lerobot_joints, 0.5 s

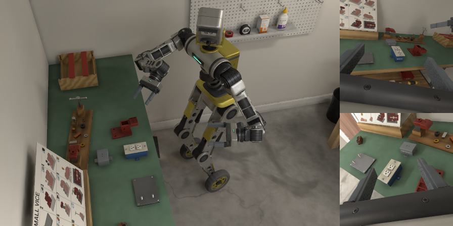R joints 67 11 -62 113 -160 86 59, 504 70 251, 82 37 -45, 38 -92 -7, 75. L joints -18 36 67 112 -62 80 -51, 326 445 250, 82 -57 -7, -58 -82 -4, 110. Torso joints 420. Base. Camera 1038 1286 1497, -35 -61 -71, -87 50 0
{"right_j1.pos": 67.3, "right_j2.pos": 10.8, "right_j3.pos": -62.1, "right_j4.pos": 112.7, "right_j5.pos": -160.4, "right_j6.pos": 86.1, "right_j7.pos": 59.1, "right_grip.pos": 68, "left_j1.pos": -18.4, "left_j2.pos": 35.7, "left_j3.pos": 66.7, "left_j4.pos": 111.7, "left_j5.pos": -62.2, "left_j6.pos": 80.2, "left_j7.pos": -50.9, "left_grip.pos": 100, "t1.pos": 420.3, "forward.pos": 0.0, "left.pos": 0.0, "turn_left.pos": 0.0}

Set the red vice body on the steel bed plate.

{"right_j1.pos": 75.6, "right_j2.pos": 8.1, "right_j3.pos": -78.0, "right_j4.pos": 98.4, "right_j5.pos": -158.1, "right_j6.pos": 91.7, "right_j7.pos": 80.1, "right_grip.pos": 68, "left_j1.pos": -18.4, "left_j2.pos": 35.9, "left_j3.pos": 66.8, "left_j4.pos": 111.7, "left_j5.pos": -62.1, "left_j6.pos": 80.2, "left_j7.pos": -50.7, "left_grip.pos": 100, "t1.pos": 418.8, "forward.pos": 0.1, "left.pos": 0.0, "turn_left.pos": 0.0}
